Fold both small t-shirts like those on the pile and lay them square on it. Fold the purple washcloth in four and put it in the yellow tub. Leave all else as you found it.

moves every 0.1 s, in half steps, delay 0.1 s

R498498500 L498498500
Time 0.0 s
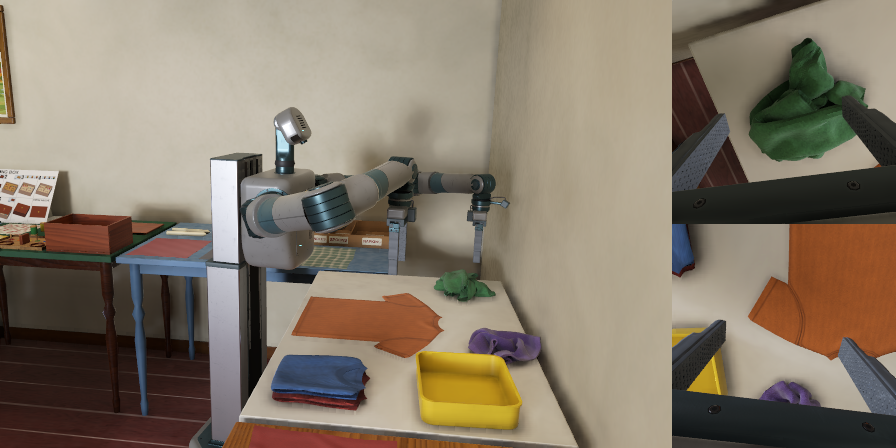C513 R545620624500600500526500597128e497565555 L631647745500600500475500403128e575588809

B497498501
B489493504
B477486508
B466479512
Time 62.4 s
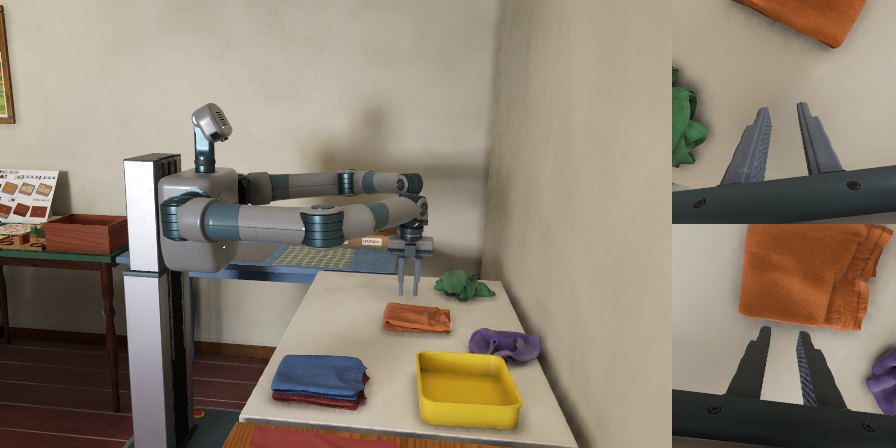C513 R556648645501600508599500488030e493582581 L562643710500600500408500461031e512585779

R475508545496502489500 L489494555500470500500
R467514552494502487504 L487494569500462500507
R465522557494502485500 L484492574500458500500
R463532557492504485500 L485494581500454500506
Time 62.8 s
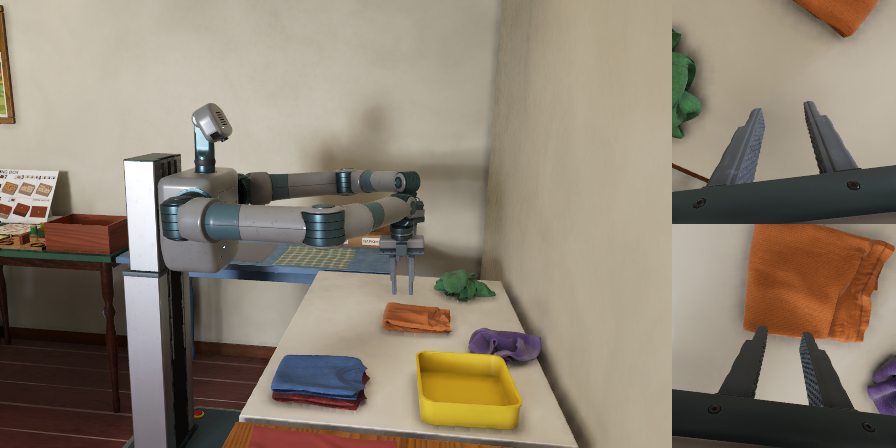C513 R552650653508600506599493487037e494582582 L561642719500600500416500445046e509585785

R463540555492504485500 L485492583500454500500
R465544553493504483505 L485492585500454500505e466496561
R470548548495502483500 L485492581500456500500
R475550541494502485500 L486492575500458500504
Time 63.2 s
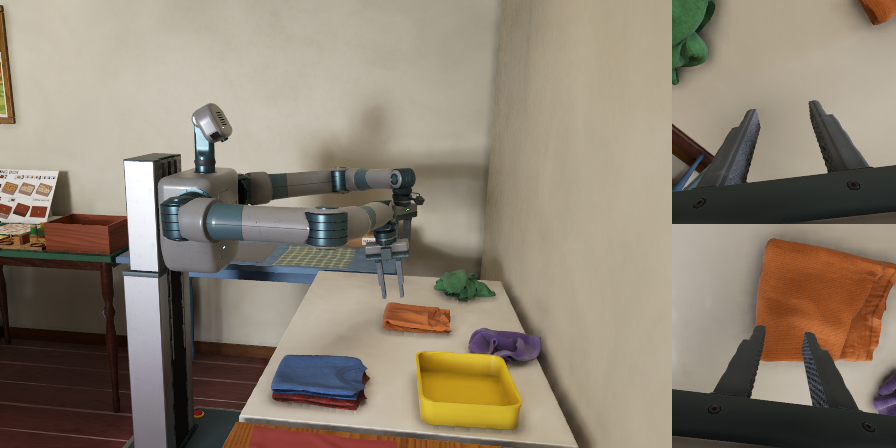C513 R547657662518598500597483485042e495584586 L559641734500600500434500425057e504585797

R483546530494502487500 L486492563500462502500
R491544521496502489500 L488494553500468502500
R494528511 L491496533
R497514504498500498503
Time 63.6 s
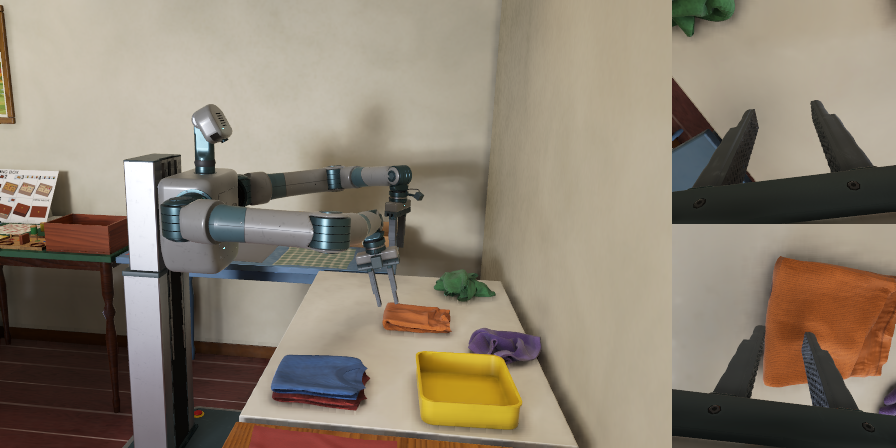C513 R544665668525597497596475485042e497588591 L557640745500600499453499412061e498585805

L498496502502498500500
R498498498500500500500
hold
hold
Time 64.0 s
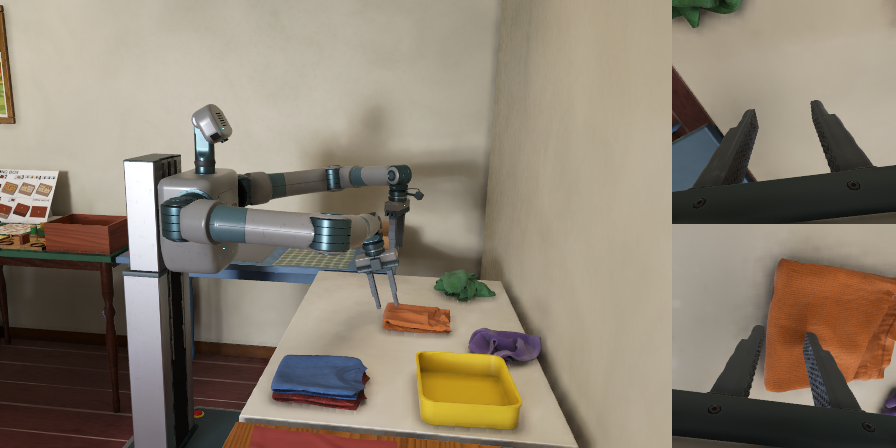C513 R544667668526597496595474485045e498589592 L557640746500600500455500411061e498585806

hold
R498498498
hold
R501500494 L499498496
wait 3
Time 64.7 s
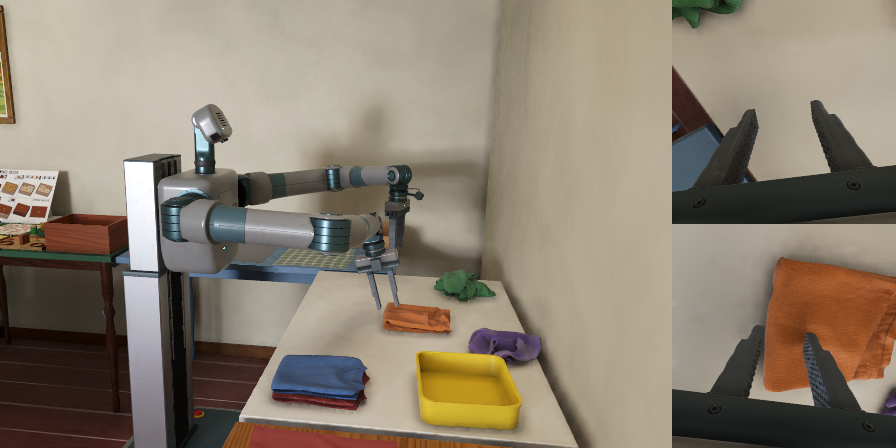C513 R545667668526597497595474485045e497589591 L557640746500600500455500411061e498585806

hold
R498512498e501502504
R498526498e501512504 Le503498496
R498536498
R498538500
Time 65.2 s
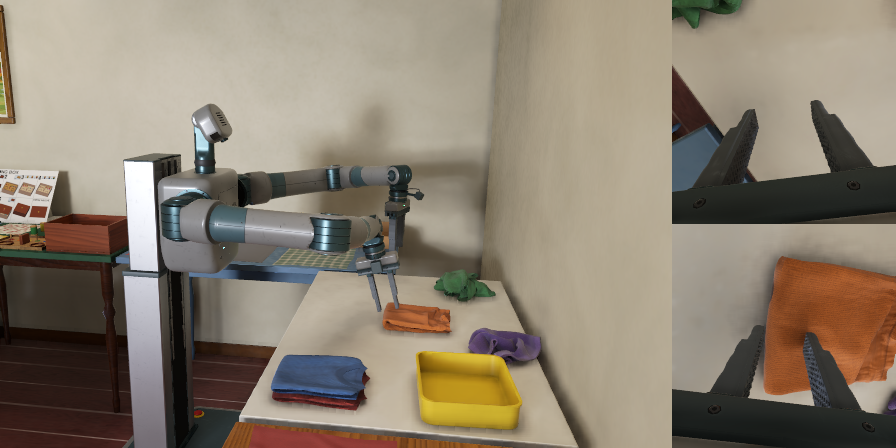C513 R545669668526597497595474485045e498589591 L557640746500600500455500411061e498585806

R498532500
R498524500
R498514500
R498508498
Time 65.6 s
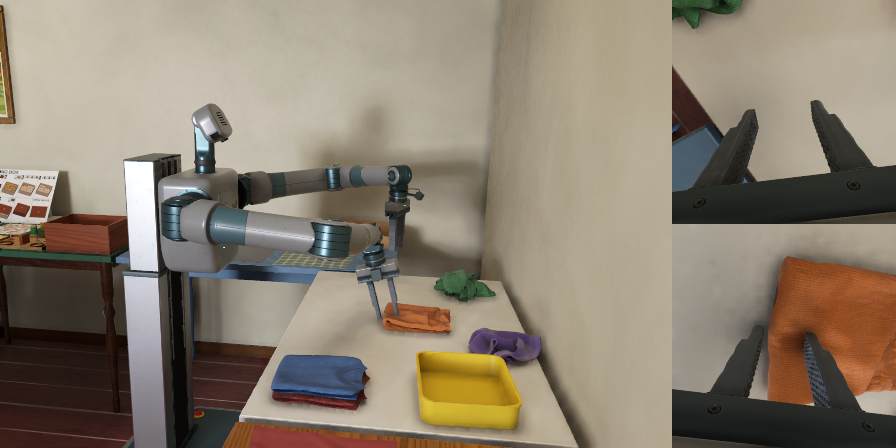C513 R545675668526597497595474485045e498593592 L557640746500600500455500411061e498584806

R498504498
hold
hold
R498498500500500500493
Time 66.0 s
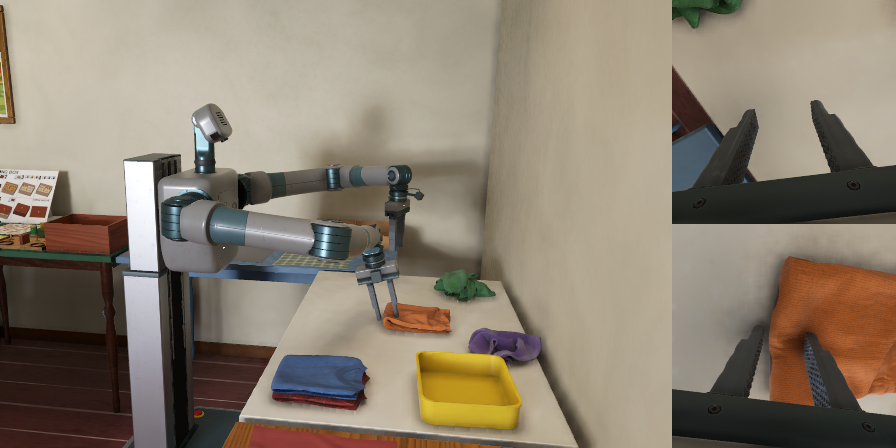C513 R545676668526597497595474485045e498594592 L557640746500600500455500411061e498584806

hold
hold
hold
R498500498500500500492
hold
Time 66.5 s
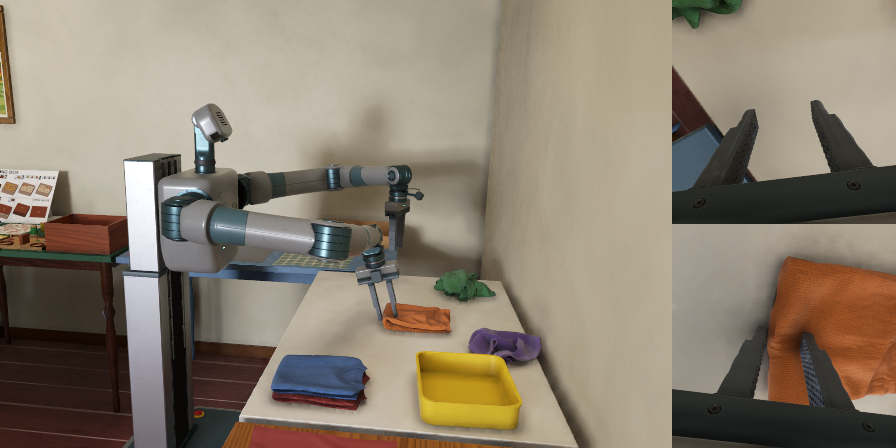C513 R545676668526597497595474485038e498594592 L557640746500600500455500411061e498584806

hold
hold
R498498500500500500496
hold
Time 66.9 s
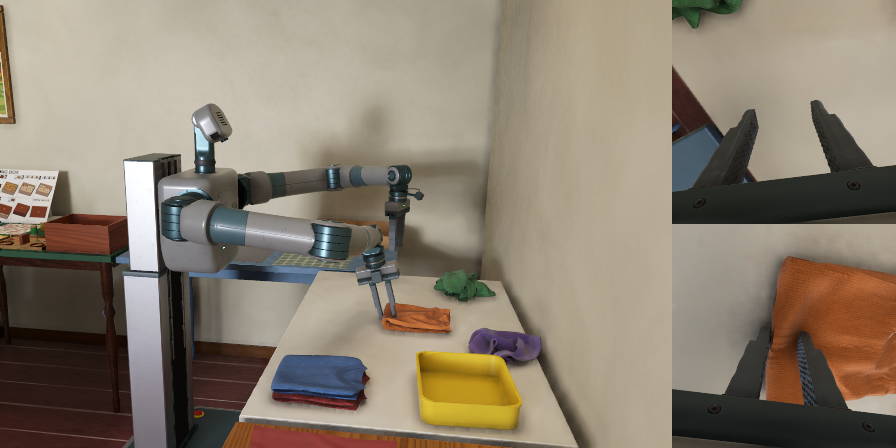C513 R545676668526597496595474485027e498594592 L557640746500600500455500411061e498584806

R498500500
hold
R498500498500500498493
hold
hold
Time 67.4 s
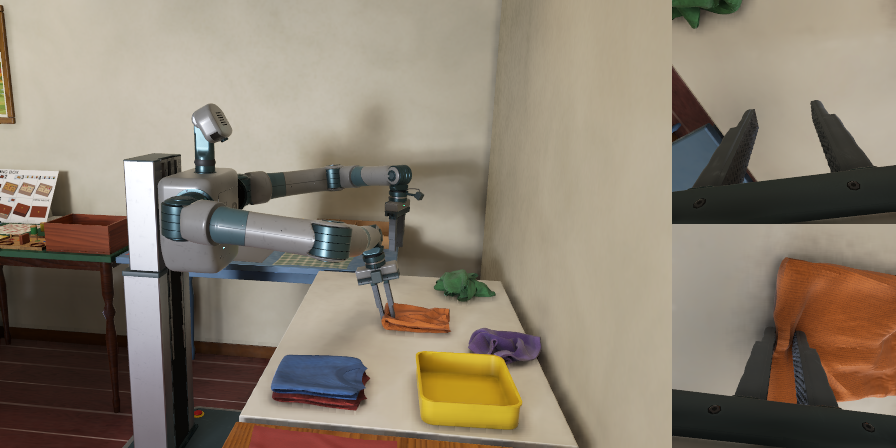C513 R545676668526597496595474485020e498594592 L557640746500600500455500411061e498584806

hold
R498500498502500500494
hold
R498500498500500500494
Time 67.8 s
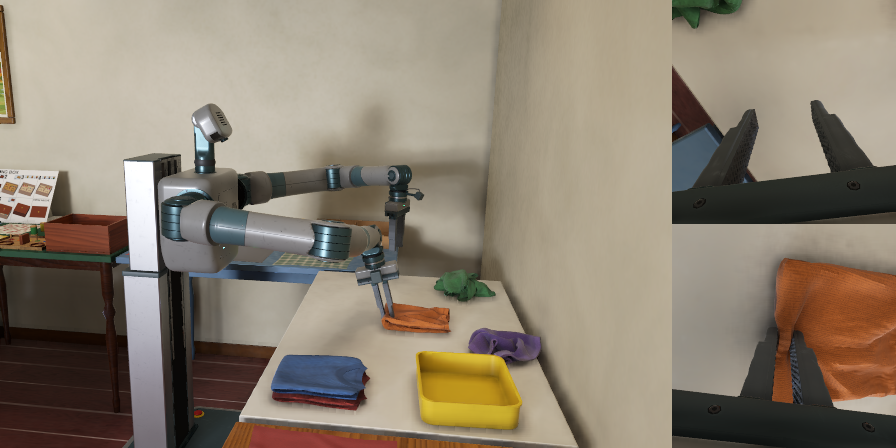C513 R545676668526596497595473485015e498594592 L557640746500600500455500411061e498584806

hold
R498500500500500500496
hold
hold
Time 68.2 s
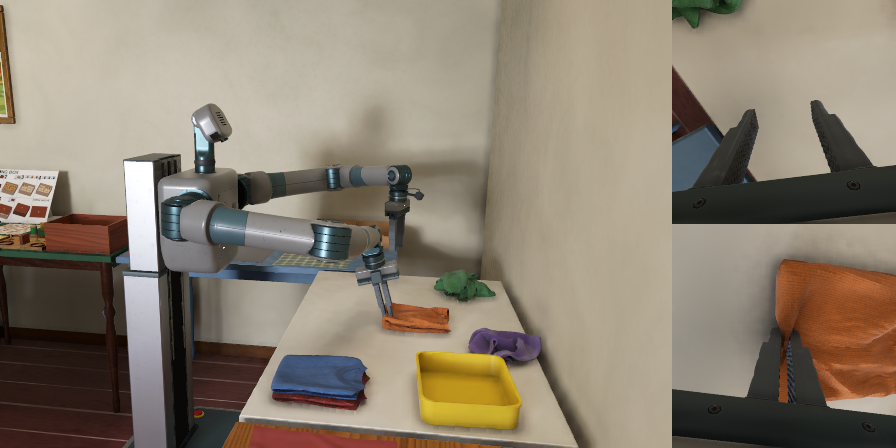C513 R545676668526596497595473485008e498594592 L557640746500600500455500411061e498584806

hold
R498502498
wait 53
R498486498
R498470498500500502500
R500450498499500504500
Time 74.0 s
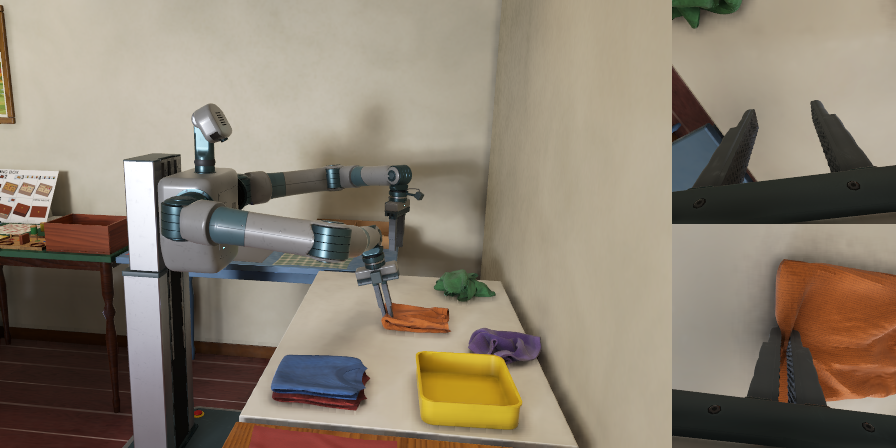C513 R545676668526596497595474485008e498594592 L557640746500600500455500411061e498584806

R500436500501500508500
R502422500502500512500
R504416499501500516500
R507412497501500516500
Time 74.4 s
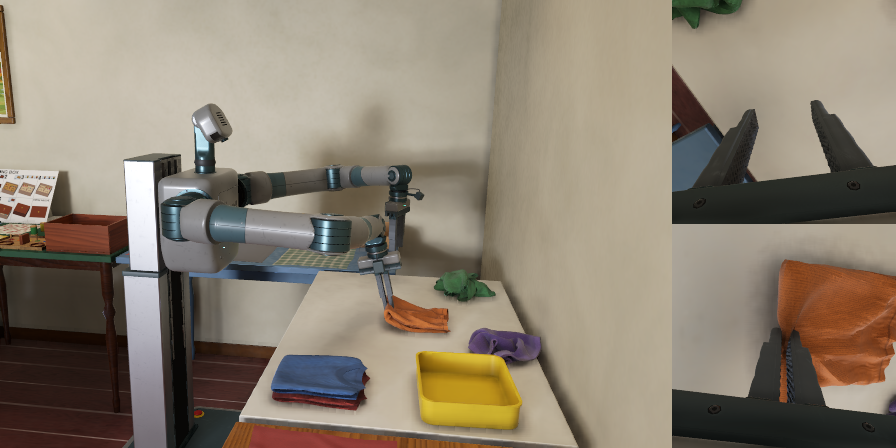C513 R545667668522597497596478485007e498588592 L557640746500600500455500411061e498584806

R507416497501500516500
R504440499
R500468500501500506500
hold
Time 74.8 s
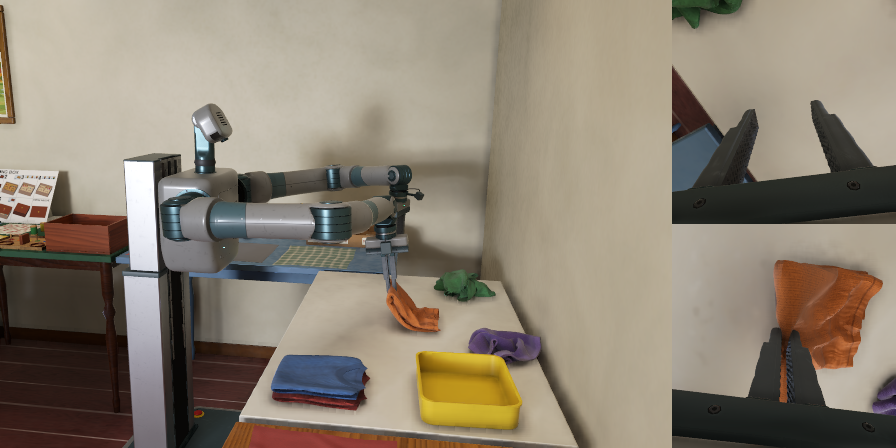C513 R547653667513599498598487484007e498581593 L557640746500600500455500411061e498584806

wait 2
R498498498
hold
R498496498
R505482497
R509462495502502502500
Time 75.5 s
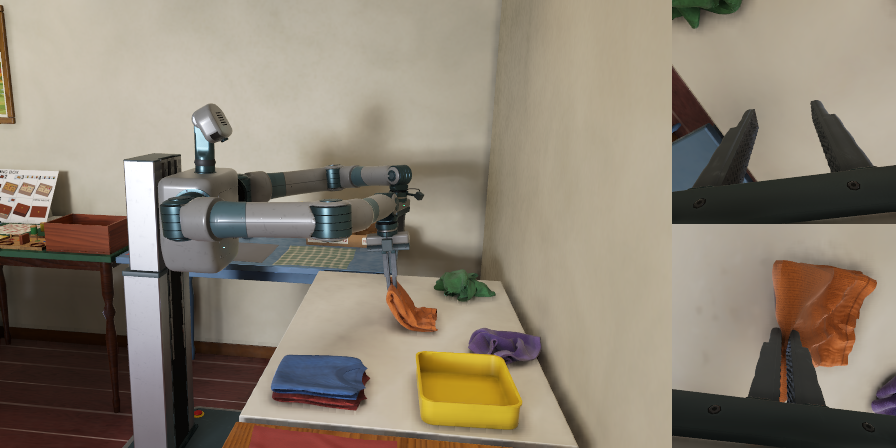C513 R547652668512599498598488484007e498581594 L557640746500600500455500411061e498584806

R515442494501502504500
R515430492501502506500
R516420490501502506500
R516412488501504506500
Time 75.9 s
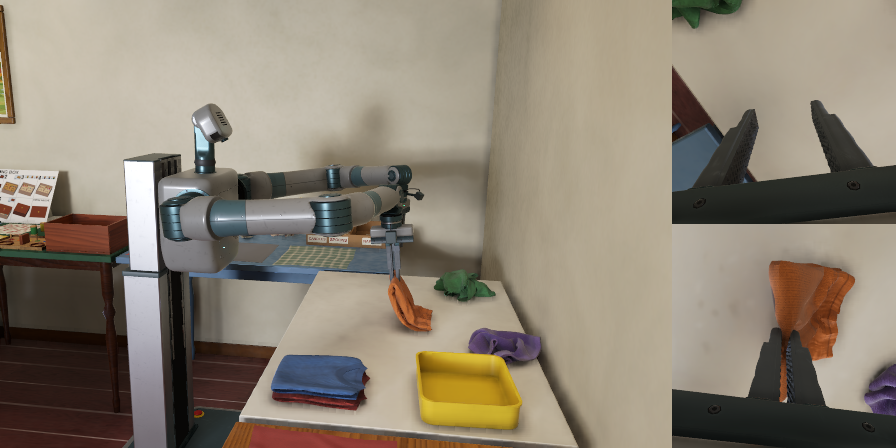C513 R549644667510599499598490483007e498577595 L557640746500600500455500411061e498584806

R514408488501504506500
R512404488501502506500
R508406487501502506500
R506406489501502506500
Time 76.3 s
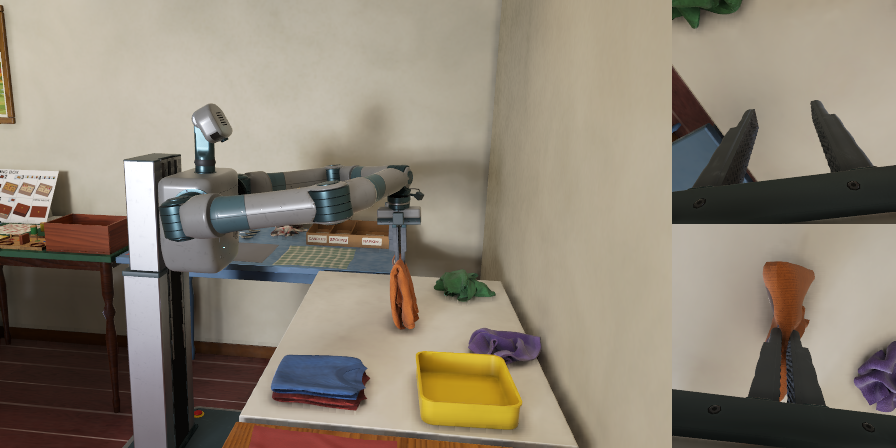C513 R552629665506600499598494481007e497569597 L557640746500600500455500411061e498584806

R504412488501504506500
R504416490501504506500
R501426494
R499438496499502504500
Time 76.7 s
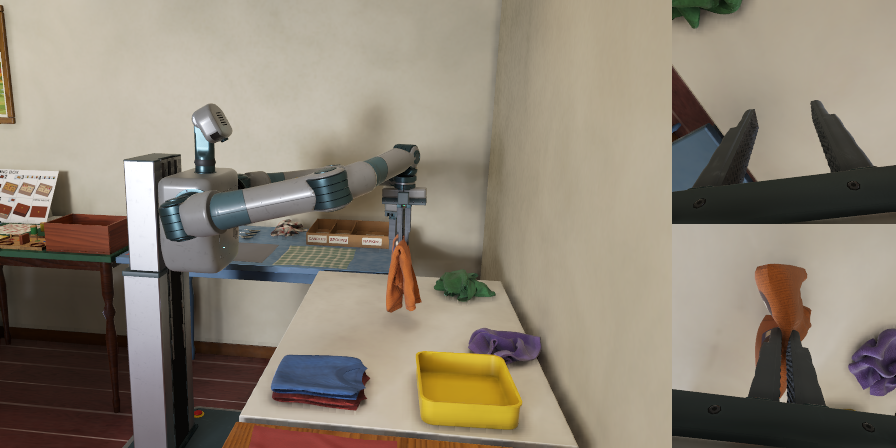C513 R554614663502600500598498480007e496562601 L557640746500600500455500411061e498584806

R496460497
hold
hold
R498498498
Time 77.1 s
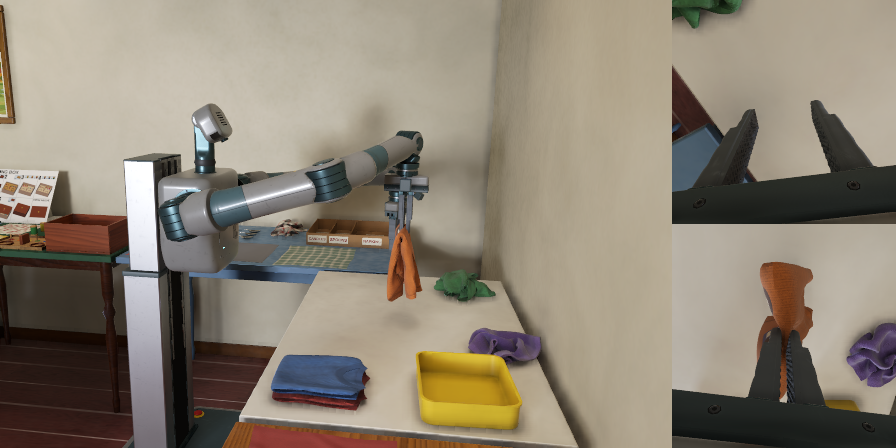C513 R554606663500600500598500479007e496557603 L557640746500600500455500411061e498584806

hold
hold
hold
hold
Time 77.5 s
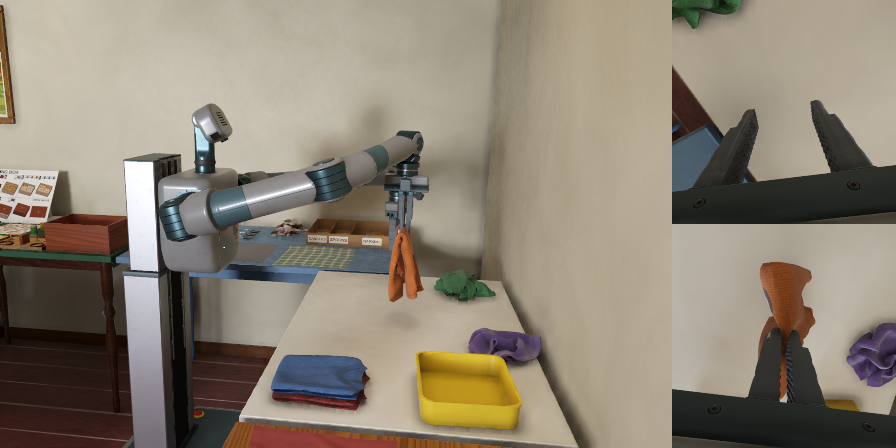C513 R554606663500600500598500479007e496557603 L557640746500600500455500411061e498584806

hold
hold
hold
hold
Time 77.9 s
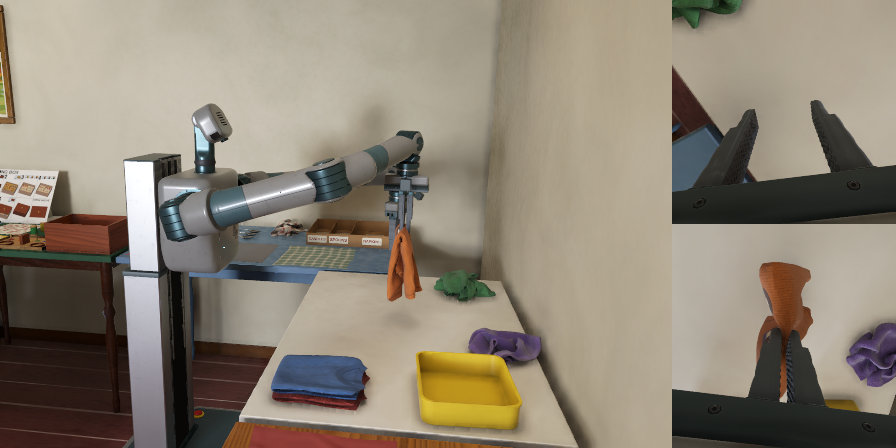C513 R554606663500600500598500479007e496557603 L557640746500600500455500411061e498584806

hold
hold
hold
hold
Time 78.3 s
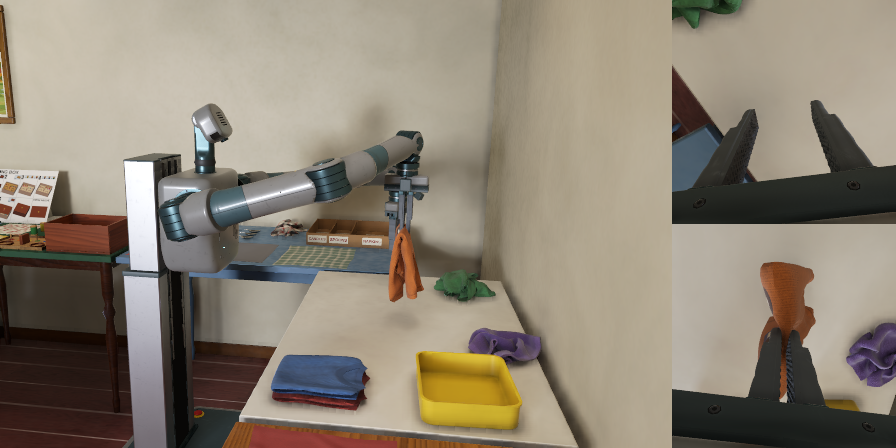C513 R554606663500600500598500479007e496557603 L557640746500600500455500411061e498584806

hold
hold
hold
hold
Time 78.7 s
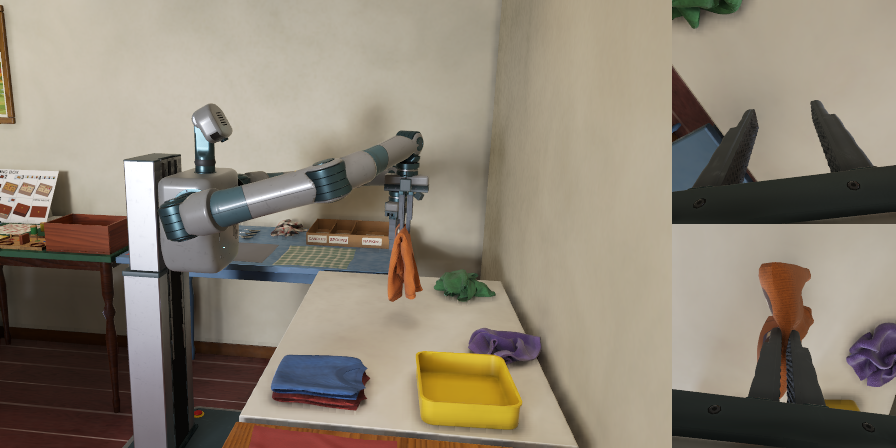C513 R554606663500600500598500479007e496557603 L557640746500600500455500411061e498584806

hold
hold
hold
hold
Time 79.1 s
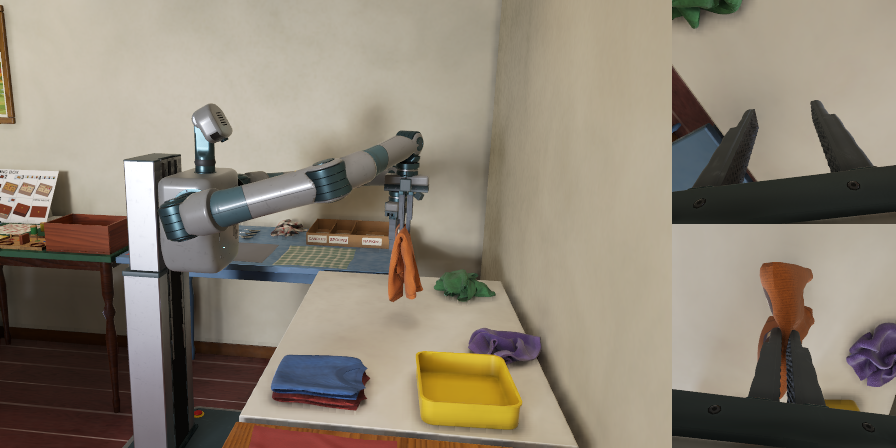C513 R554606663500600500598500479007e496557603 L557640746500600500455500411061e498584806

hold
hold
hold
hold
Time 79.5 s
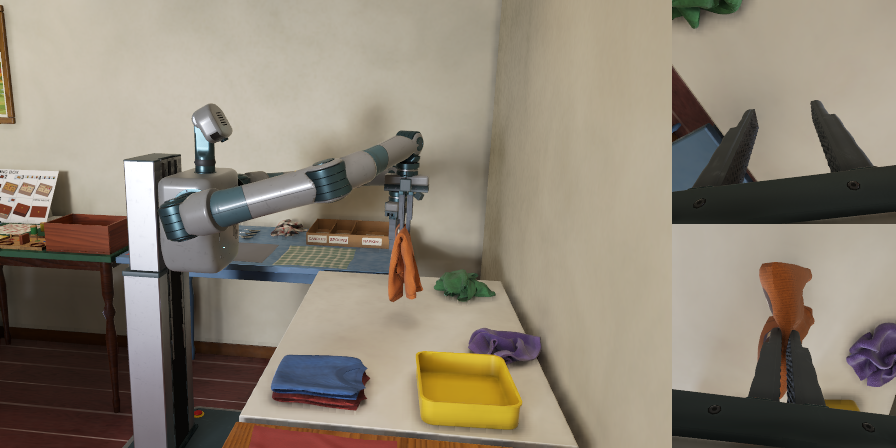C513 R554606663500600500598500479007e496557603 L557640746500600500455500411061e498584806

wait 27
B493500500
B481500500
L494496499 B465500500
B453500500
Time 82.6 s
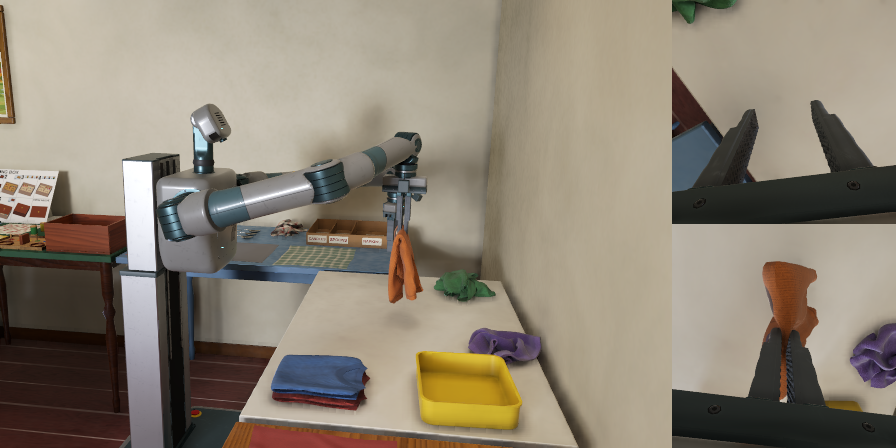C513 R551607664500600500598500479007e493557604 L553641746499600500455500411061e495584807

B443500500
B437500500
B436500499
B440500499
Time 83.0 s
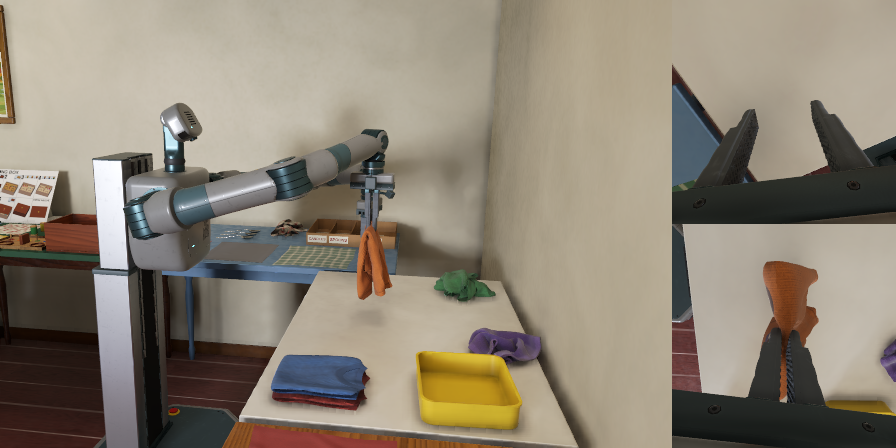C513 R526605667500600500598500479007e471557606 L528640750500600500455500411061e473584810

B448500500
B459500500
B473500500
L502502498500500500500 B487500500
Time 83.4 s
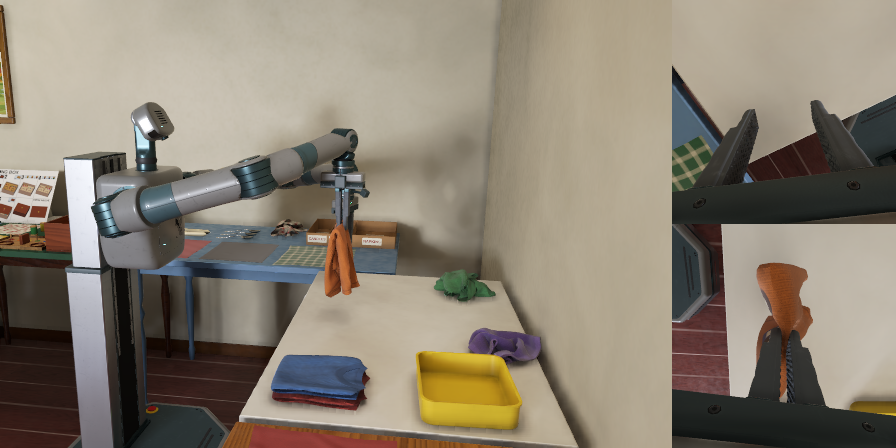C513 R505605669501600500598499479007e449557609 L508640752500600500454500411061e452584812

hold
L500500498
hold
hold
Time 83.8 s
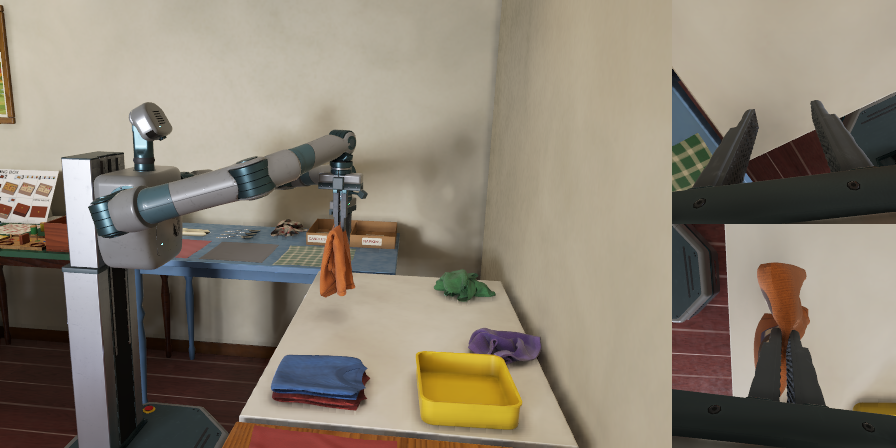C513 R505606669500600500598500479007e446558610 L508641752500600500454500411061e448585812

hold
hold
hold
hold
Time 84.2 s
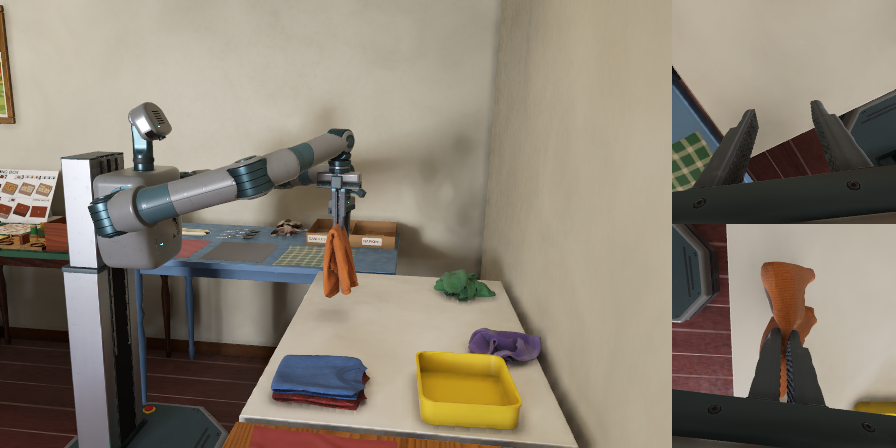C513 R504605669500600500598500479007e446557609 L507640752500600500454500411061e448584813

hold
hold
hold
R496496497
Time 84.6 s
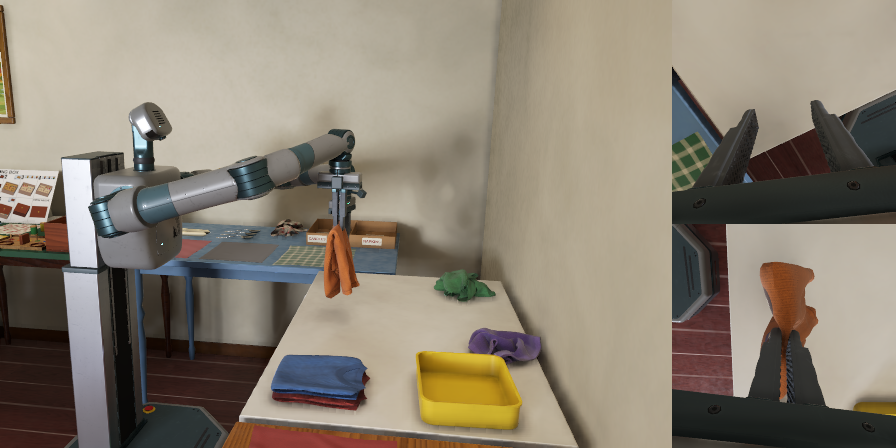C513 R504606669500600500598500479007e446557610 L507641752500600500454500411061e448584813

hold
hold
hold
hold
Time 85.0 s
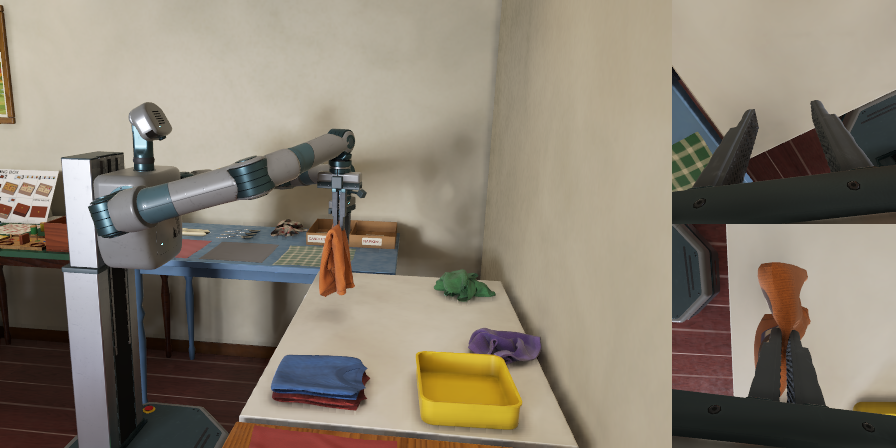C513 R504605669500600500598500479007e446557610 L507641752500600500454500411061e448584813

hold
hold
hold
hold
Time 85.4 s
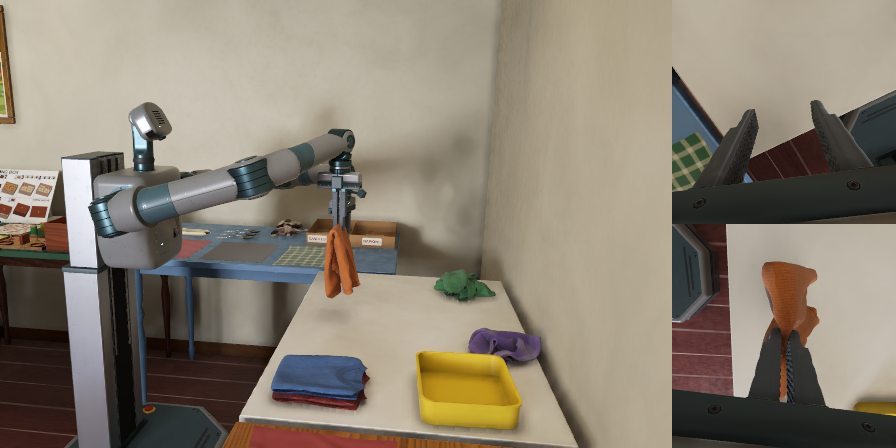C513 R504605669500600500598500479007e446557610 L507641752500600500454500411061e448584813

hold
hold
hold
hold
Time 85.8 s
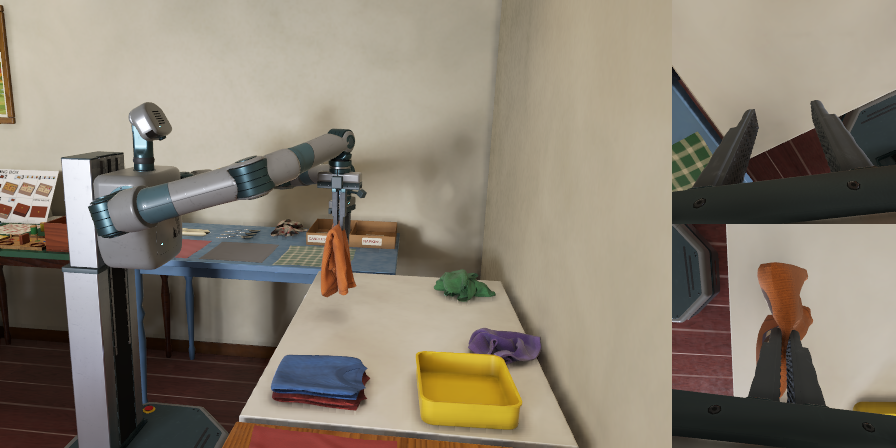C513 R504605669500600500598500479007e446557610 L507641752500600500454500411061e448584813

hold
hold
hold
hold
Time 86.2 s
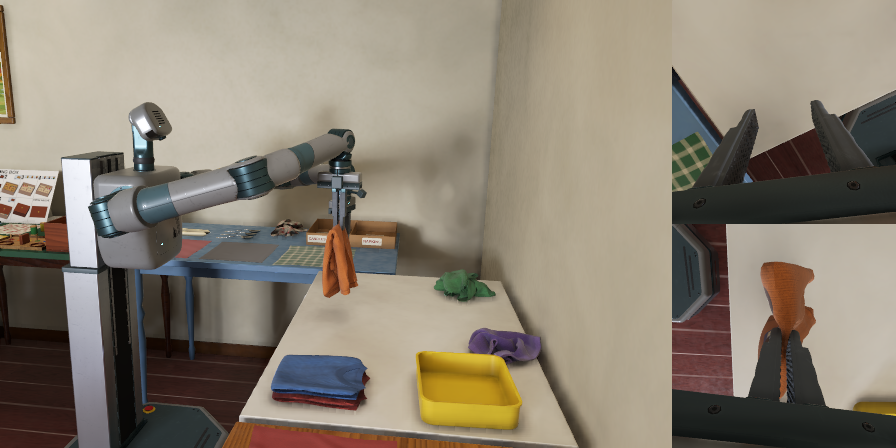C513 R504605669500600500598500479007e446557610 L507641752500600500454500411061e448584813

hold
hold
hold
hold
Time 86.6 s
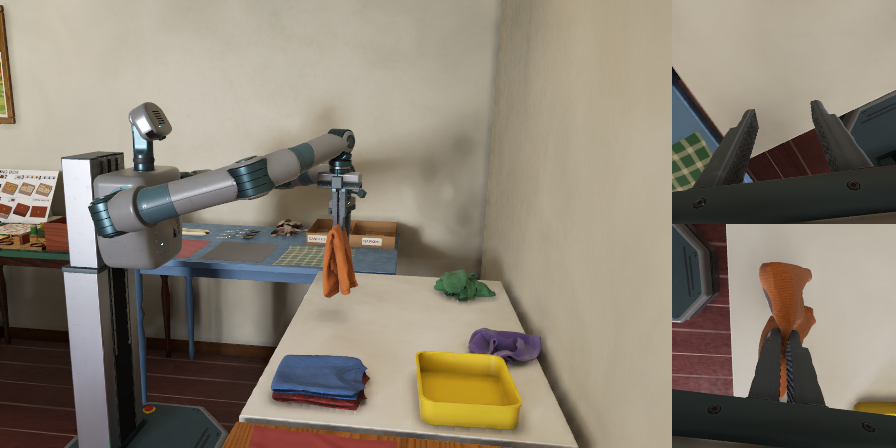C513 R504605669500600500598500479007e446557610 L507641752500600500454500411061e448584813

hold
hold
hold
hold
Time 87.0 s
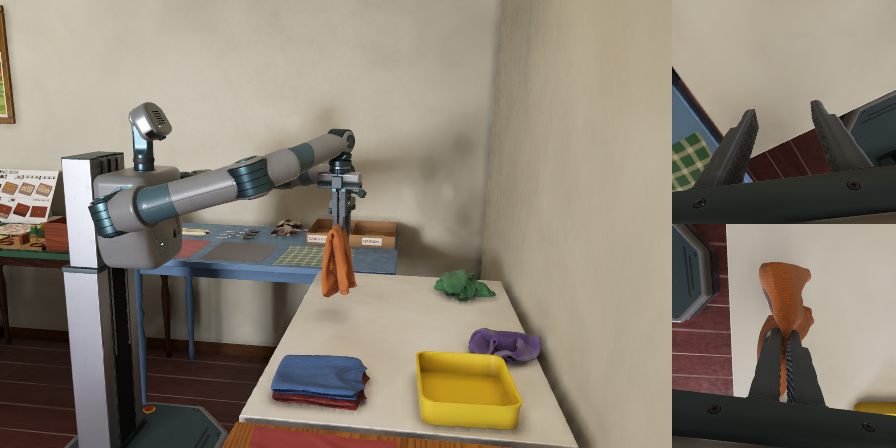C513 R504605669500600500598500479007e446557610 L507641752500600500454500411061e448584813

hold
hold
hold
hold
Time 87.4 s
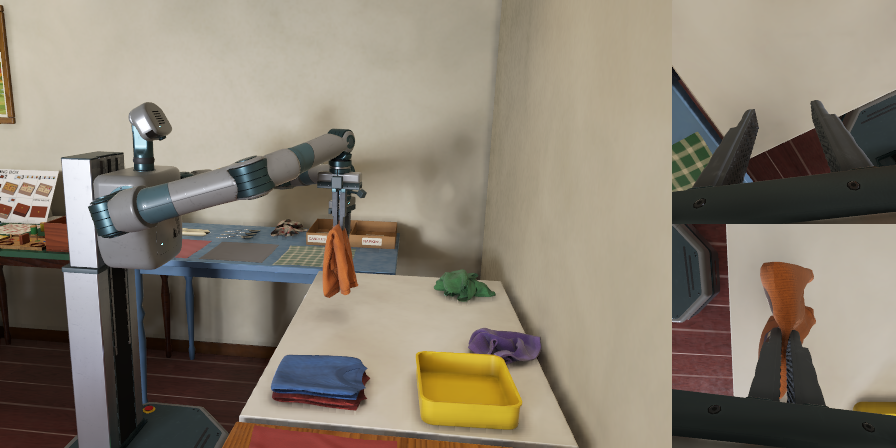C513 R504605669500600500598500479007e446557610 L507641752500600500454500411061e448584813

hold
hold
hold
R500496486500510498500
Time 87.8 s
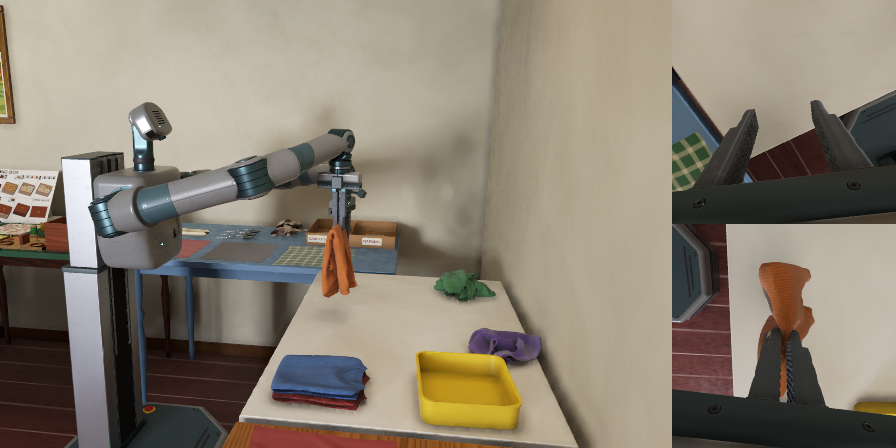C513 R504605669500600500598500479007e446557610 L507641752500600500454500411061e448584813

R504496472500520498500 L497496495
R508494461501528496500 L497496493498502498500
R509494455501530496500 L498496489498504498503
R511494455501532496500 L498496488496506497500
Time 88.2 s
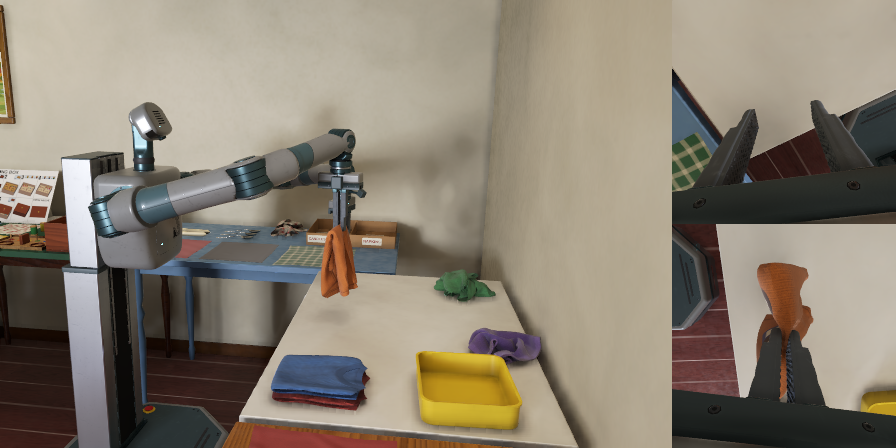C513 R506605665502600500595498468007e445557607 L507640751500600500454500411061e448584812

R511494455501532496500 L498496486496508497503
R511496453501534496500 L499496482494510497500
R511494453501536494500 L497498479494510497500
R510494451501536494500 L498496477492510497500
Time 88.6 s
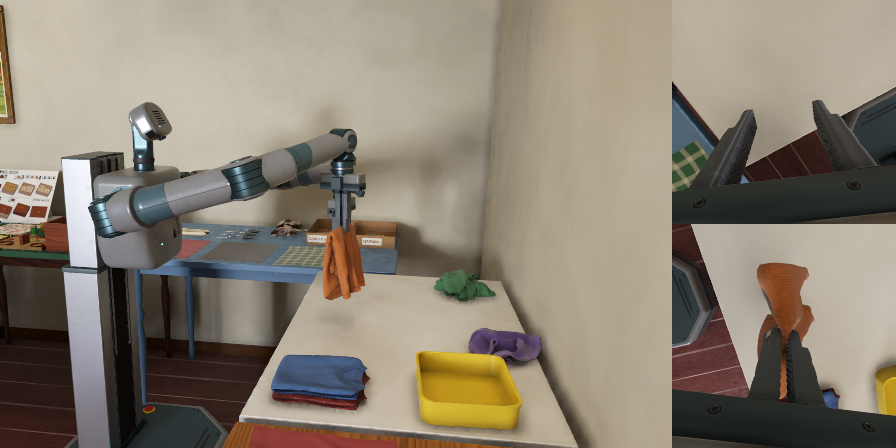C513 R508605657504600499586497450007e444557602 L507640749502600497450498414065e448585813

R510494451503536494500 L498496475492512497505
R510494451503536494500 L498494473491512494500
R512494449503538494500 L499496469491514494503
R512494449501538494500 L499496467491516494500
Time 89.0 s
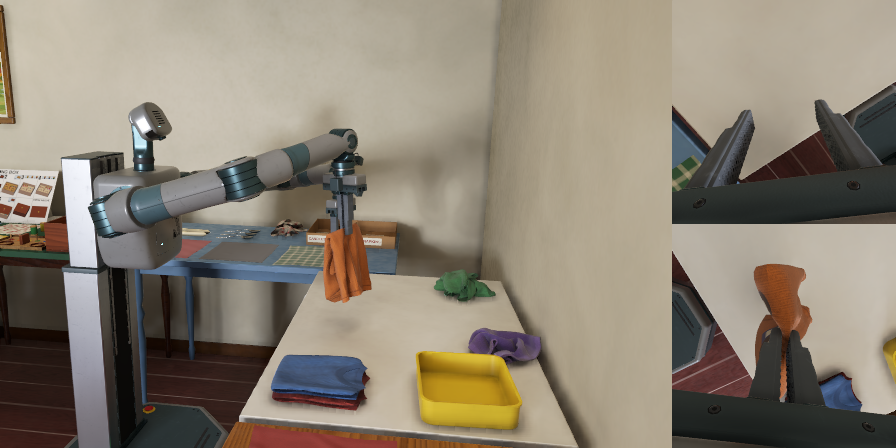C513 R510604649507600500573495432007e442556596 L507640745504600492444495417072e448586813

R512496447503540494500 L497496467491516494503
R510496447503540494500 L497494465489516494500
R511496445503540494500 L498494463489518494504
R511494445503540494500 L498494461487518494500
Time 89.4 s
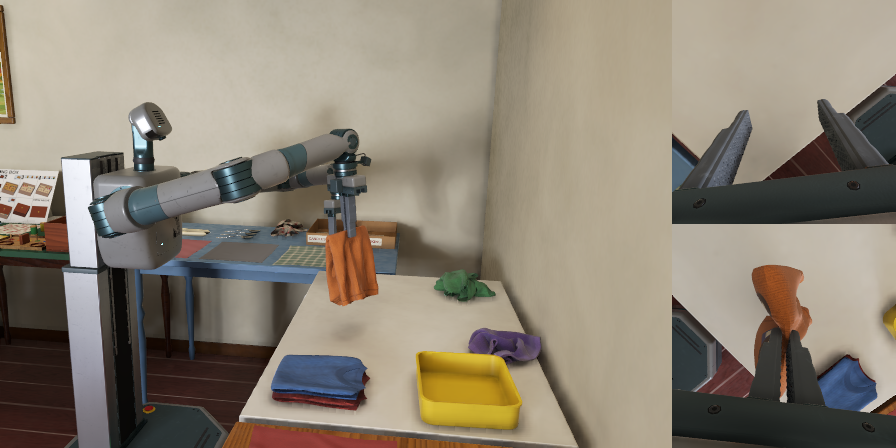C513 R513603640510600499555494417006e440556591 L507639739506599486436493424079e448587813

R510494447503540494500 L498494461487520494503
R511494445505542495500 L498494459487520492500
R509496445505542493500 L498494459487520492504
R509496445505542493500 L497494457487520492500
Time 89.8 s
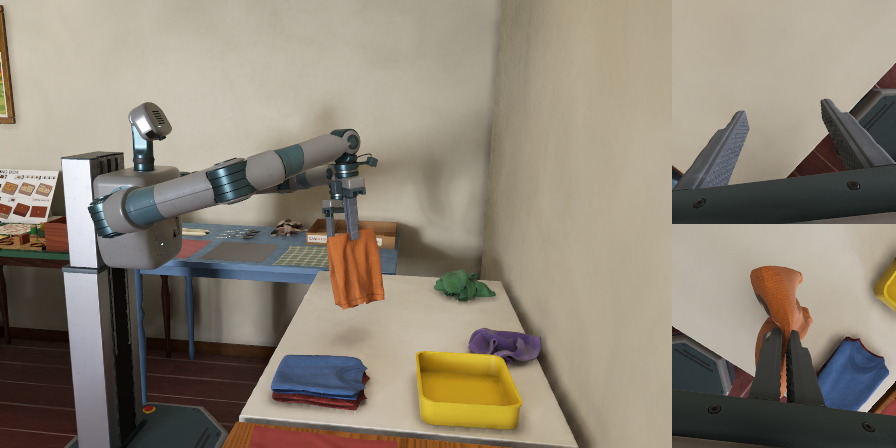C513 R515603631513599499533494406006e438556586 L507639733507597477427490433086e448589812

R509496443505542493500 L497494457487520494504e505506493
R509496445505542495500 L497492455485522494500
R509496445505542495500 L497492457485522492503
R509496445507542493500 L497494455485522492500
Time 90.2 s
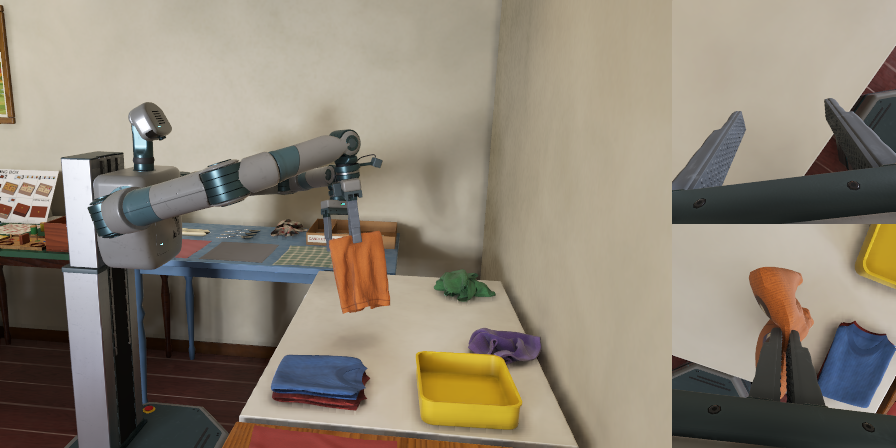C513 R517603622516599498508497400006e435557581 L507638725508595469419488443093e449590812

R509496445507542493500 L497494457485522492505
R507496442507542493500 L497494455487522492500
R507498444507542493500 L497494457487522492504
R505498444507542493500 L497492457485522492500
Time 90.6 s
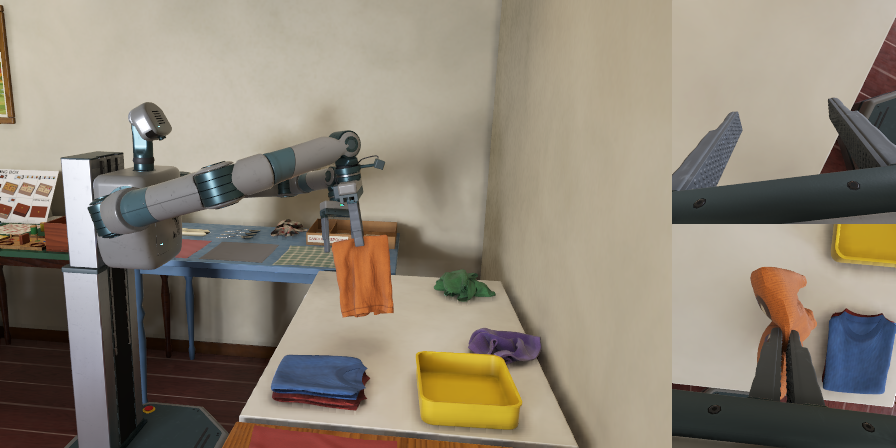C513 R519602612519598498483501402006e433557576 L507637718508591460411488456102e449593811

R505498446507542493500 L497492457485522494503
R505498446507542493500 L495494457485520494500
R505498446509542493500 L495494457487520494504
R505498446509542491500 L494494459487520492500
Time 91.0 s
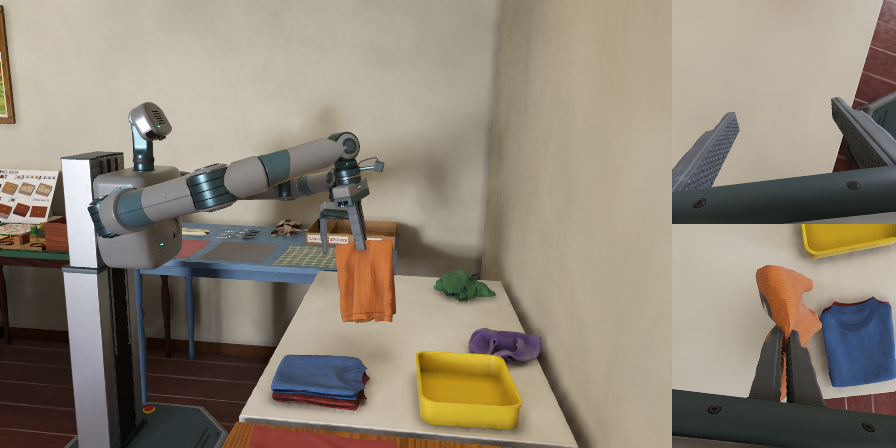C513 R520602603522597497459507409006e430558572 L507636710505587451406488468109e451595809

R503498446509540491500 L494494459487520492503
R502498448509540493500 L496492461487520492500
R502498448509540493500 L496492461487520494504
R502500448511540494500 L496494463487520494500
